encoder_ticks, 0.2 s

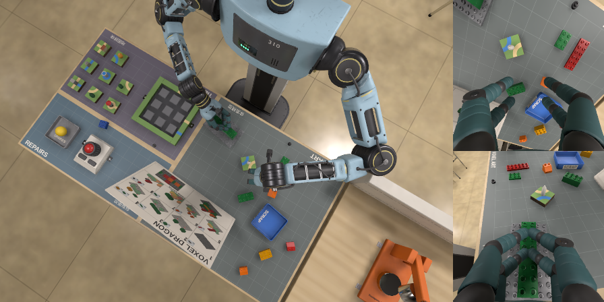R joints -6 41 -39 126 53 -55 51, 301 -17 72, 12 71 -69, 99 -16 1, 0, tips 19 -6 131, 19 6 131, -19 5 130, -19 -6 130. L joints 50 55 -59 116 69 -96 -12, 415 220 152, 0 0 -100, -42 91 0, 46, tips 19 31 131, 19 -31 131, -19 -31 131, -19 31 131. Torso joints 783. Base. Camera 519 135 1115, -13 -9 -99, -52 85 -1
1985,2510,1609,3486,2655,1426,2630,0,19,-6,131,19,6,131,-19,5,130,-19,-6,130,2615,2678,1380,3369,2836,952,1916,46,19,31,131,19,-31,131,-19,-31,131,-19,31,131,783,0,0,2048

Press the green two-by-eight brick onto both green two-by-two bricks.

1986,2504,1602,3465,2655,1432,2618,0,19,-4,130,19,2,129,-19,3,129,-19,-3,129,2618,2674,1380,3365,2838,949,1914,46,19,31,131,19,-31,131,-19,-30,131,-19,31,131,781,0,0,2048
